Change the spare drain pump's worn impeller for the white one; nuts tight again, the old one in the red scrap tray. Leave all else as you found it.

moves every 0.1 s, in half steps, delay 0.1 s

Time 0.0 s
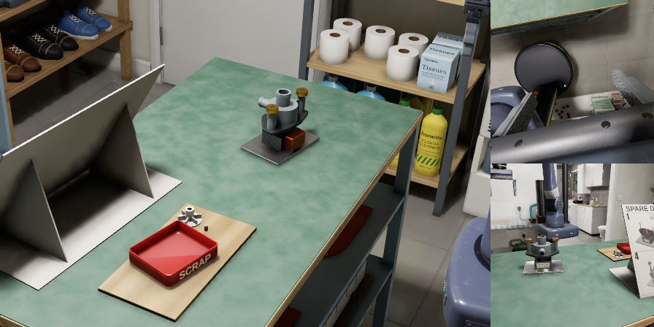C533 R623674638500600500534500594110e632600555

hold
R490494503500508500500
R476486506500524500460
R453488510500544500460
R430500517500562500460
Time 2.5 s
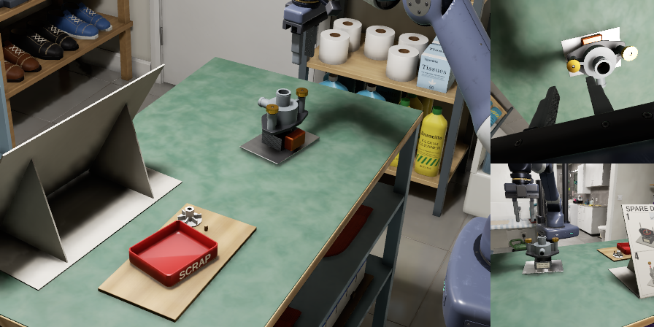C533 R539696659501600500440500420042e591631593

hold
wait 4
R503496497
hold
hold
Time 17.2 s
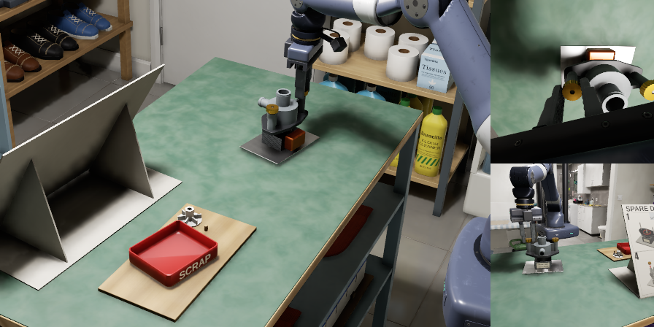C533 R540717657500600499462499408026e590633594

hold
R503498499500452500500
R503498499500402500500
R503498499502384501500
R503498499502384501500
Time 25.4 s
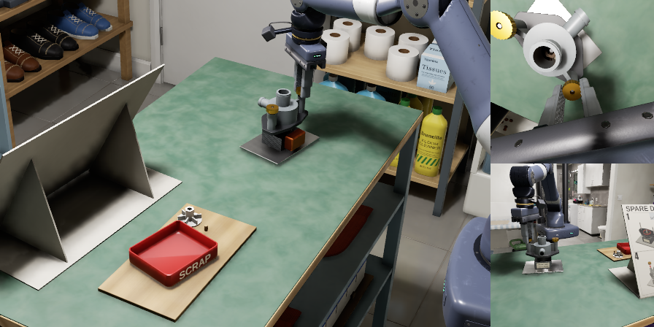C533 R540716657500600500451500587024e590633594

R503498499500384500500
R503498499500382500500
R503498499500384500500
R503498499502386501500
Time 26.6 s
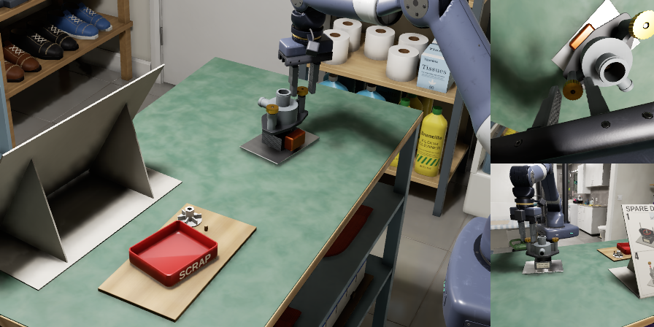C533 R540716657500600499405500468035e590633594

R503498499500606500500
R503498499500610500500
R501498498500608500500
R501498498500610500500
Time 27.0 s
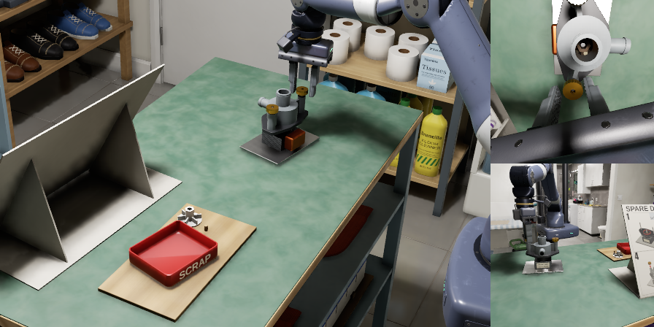C533 R540716657500600499411500546035e590633594

R501498498500608500500
R503498499500608500500
R503498499500608500500
R502498501500608500500
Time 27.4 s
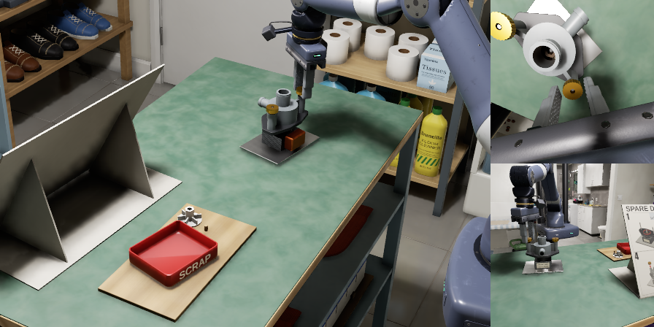C533 R540716657500600499474500596035e590633594

R500498500500608500500
R501500498500610500500
R501500496500610500500
R503498499500608500500
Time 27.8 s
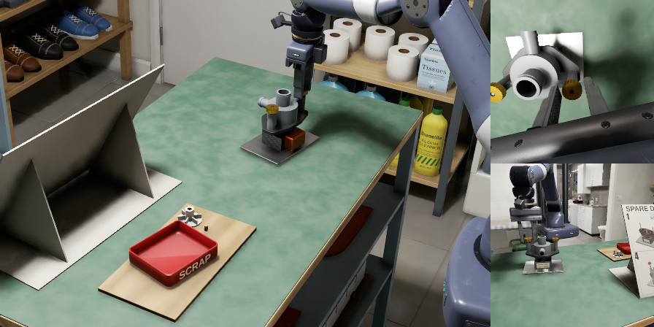C533 R540716657500600500553500585035e590633594

R503496499500610500500
R503498499500612500500
R501498498500610500500
R500498500500606500500
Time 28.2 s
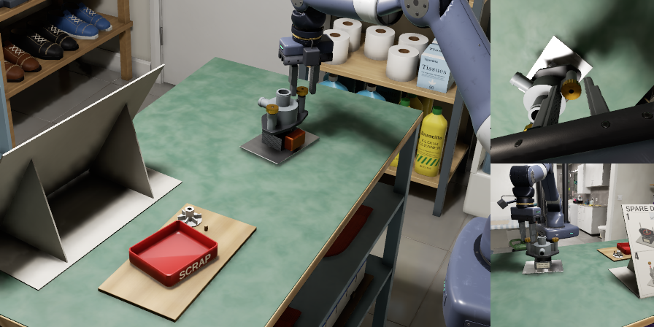C533 R540716657500600500598500518035e590633593

R501498498500610500500
R503500499500610500500
R503498499500610500500
R503498499500602500500
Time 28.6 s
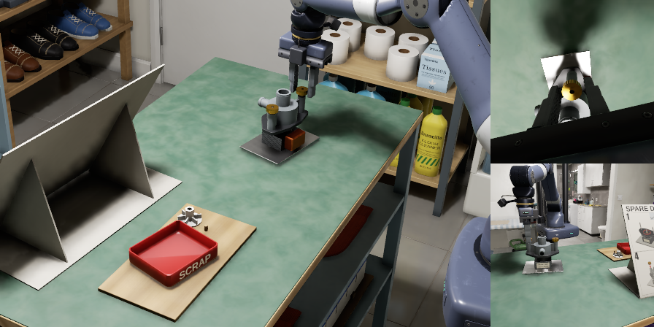C533 R540716657500600500579500439035e590633594

R501498498500578500500
R501498498502550501465
R501500498502522501500
R503498499500506500500
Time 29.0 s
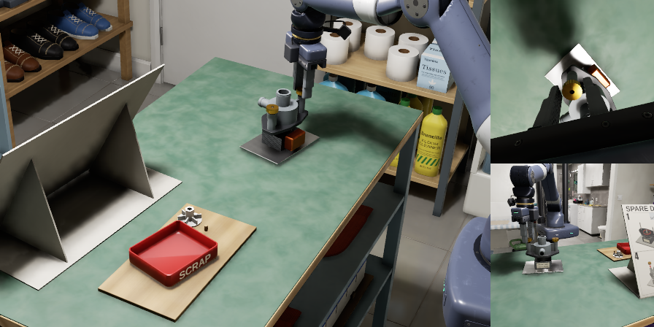C533 R540716657500600500539500408029e590633593

hold
hold
hold
R503498499500452500500
R503498499500404500500
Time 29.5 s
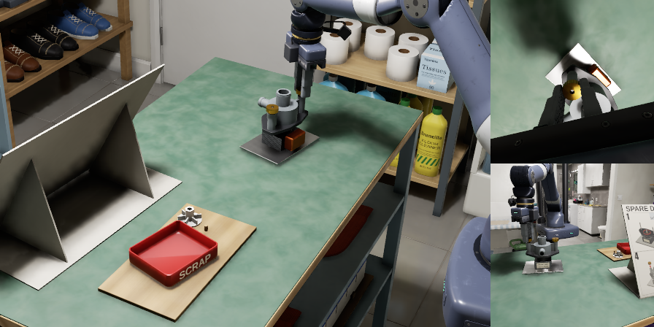C533 R540716657500600500538500407024e590633593

R503498499500388500500
R503498499500388500500
R503498499500390500500
R503498499500388500500
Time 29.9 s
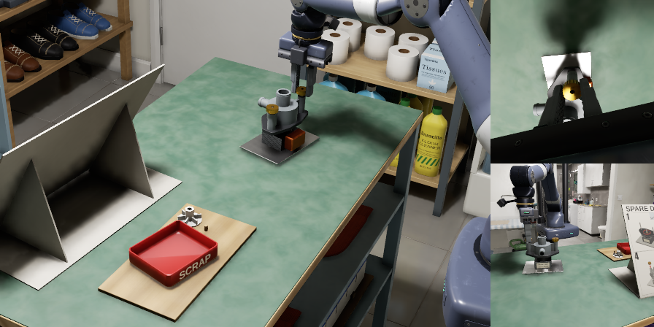C533 R540716657500600500592500462024e590633593

R503498499500388500500
R503498499500388500500
R503498499501386498500
R503498499501386498500
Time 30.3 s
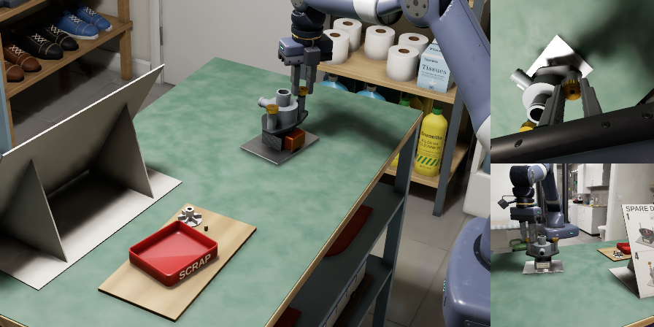C533 R540716657499600500590501544024e590633594

R503498499500386500500
R503498499500386500500
R503498499500388500500
R503498499500386500500
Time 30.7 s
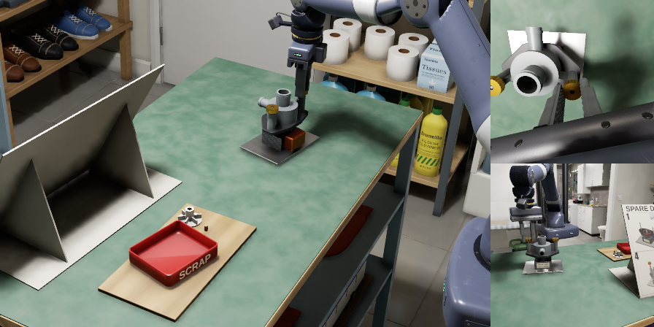C533 R540716657500600499525501597024e590633594

R503498499500388500500
R503498499500388500500
R503498499502386501500
R503498499500390500500
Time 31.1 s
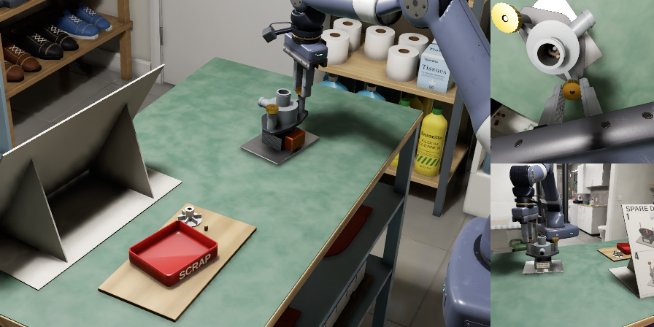C533 R540716657500600499444500583024e590633594

R503498499500422500500
R503498499500452500500
R503494499500476500500
R503492499
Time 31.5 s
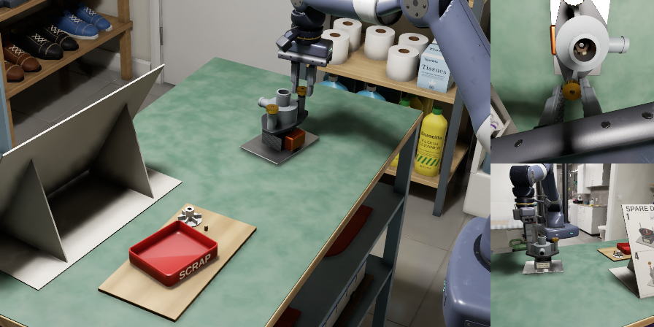C533 R540716657500600499406500535024e590633594

R503490499
R501492498
R501494498
hold
